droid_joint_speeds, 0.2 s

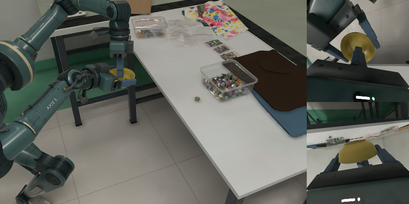R joints 99 -8 -85 80 64 -34 38, 450 310 125, 34 86 -38, -93 37 1, 98. L joints -30 125 46 92 131 -88 46, 445 308 132, 8 -25 -97, -32 91 -26, 0. Torso joints 99. Camera 863 -430 723, -28 71 -65, 93 37 0

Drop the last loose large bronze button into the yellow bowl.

[0.00, 0.00, 0.00, 0.00, 0.00, 0.00, 0.00, 0.20, 0.02, 0.17, 0.06, -0.32, 0.09, -0.20, -0.11, 0.67, 0.000]
